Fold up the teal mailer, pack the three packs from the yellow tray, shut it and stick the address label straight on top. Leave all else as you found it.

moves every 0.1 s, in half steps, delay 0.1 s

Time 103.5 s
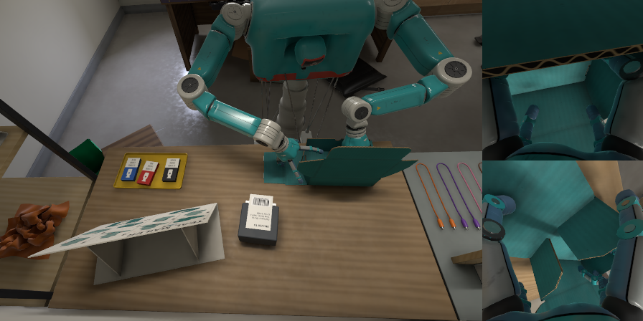C558 R539688366558582503582442496126t500430620i576500621m500584616r409500613e449637406 L589691361518588456578515561102t500558623i556500623m500443623r443500623e648634403

L521514498500506508500t500515497
L519514496500506508500
L519512496501506504500
Lt500517497
Li502500500
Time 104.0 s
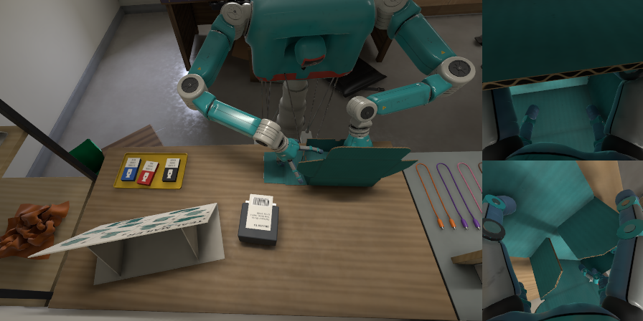C558 R539688366558582503582442496126t500431620i576500621m500584616r409500613e449637406 L589693361510590457578520559099t500556623i555500623m500443623r443500623e652635405

hold
Li503500500
hold
Lt500517497
Li504500500
Lt500518496
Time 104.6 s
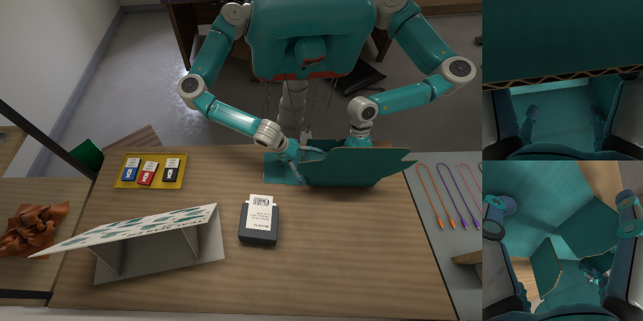C558 R539688366558582503582442495126t500431620i576500621m500584616r409500613e449637406 L589693361509590457579520559100t500556623i555500623m500443623r443500623e653635405

hold
hold
L509506496499504496500
L501506496i505500500
L493502496499500494500
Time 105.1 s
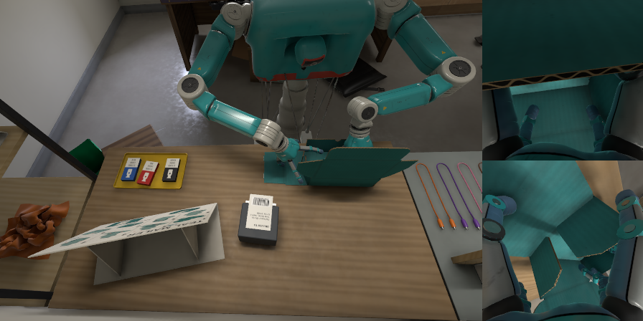C558 R539688366558582503582442495126t500431620i576500621m500584616r409500613e449637406 L589693361509590457579520558101t500558623i555500623m500443623r443500623e652635405

L488498498500496492500t500515496i506500500e478496489
L482492496502492492500t500511497e466490485
L481488494506488493500t500506498i507500500
L485488495t500497501i502500500m500501500r502500501
Lt500485503i490500500m500507500r508500501
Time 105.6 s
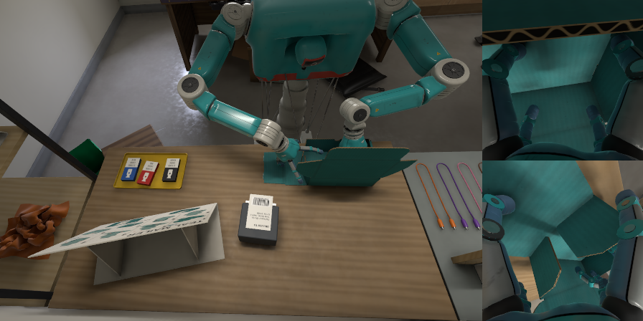C558 R539688366557582503582443495126t500430619i576500621m500584616r409500613e449637406 L586692360516590459576515563115t500571620i560500623m500443623r443500623e645634402

Lt500478503i481500500m500516500r516500500
Lt500493501i499500500m500501500r500500501
Lt500499500m500494500r493500500
L498498500500498500500
L499490506508496502500r494500499
